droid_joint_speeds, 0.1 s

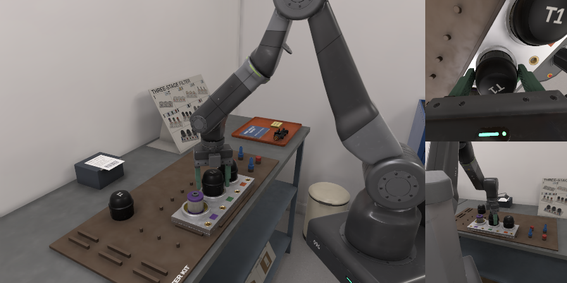R joints 39 39 96 0 44 -120, 371 -332 70, 0 0 -100, -99 15 0, 77. Torso joints 493. Base. Camera 615 435 543, -28 -88 -38, -95 30 0

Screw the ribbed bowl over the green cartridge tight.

[0.01, 0.01, -0.02, 0.01, 0.04, -0.02, 0.30, 0.000, 0.000, 0.000, 0.00]
